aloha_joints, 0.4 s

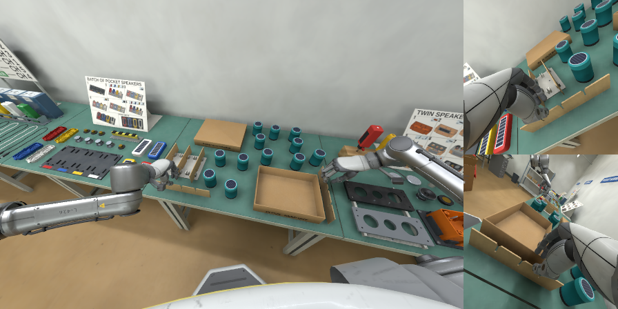R joints -9 71 4 105 115 -68 -69, 438 -481 90, 6 17 -98, 33 92 19, 20, tips 16 32 134, 26 69 135, 6 68 135, -11 43 71. L joints 43 66 -76 133 15 -59 75, 528 190 96, 7 -3 -100, -94 34 -7, 14, tips 16 -36 134, 25 -66 135, 7 -66 135, -11 -43 71. Torso joints 740. Base. Camera 132 -12 657, 67 -9 -74, -14 -99 0
[0.747, 1.157, -1.327, 2.321, 0.258, -1.034, 1.313, 0.14, 0.016, -0.036, 0.134, 0.025, -0.066, 0.135, 0.007, -0.066, 0.135, -0.011, -0.043, 0.071, -0.159, 1.244, 0.076, 1.830, 2.001, -1.196, -1.202, 0.19, 0.016, 0.032, 0.134, 0.026, 0.069, 0.135, 0.006, 0.068, 0.135, -0.011, 0.043, 0.071, 0.740, 0.000, 0.000, 0.000]

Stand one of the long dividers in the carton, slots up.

[0.734, 1.149, -1.328, 2.310, 0.242, -1.029, 1.316, 0.16, 0.016, -0.034, 0.134, 0.026, -0.067, 0.135, 0.007, -0.067, 0.135, -0.011, -0.043, 0.072, -0.159, 1.244, 0.076, 1.830, 2.000, -1.195, -1.202, 0.11, 0.016, 0.039, 0.133, 0.025, 0.064, 0.134, 0.007, 0.064, 0.134, -0.011, 0.043, 0.069, 0.740, 0.000, 0.000, 0.000]
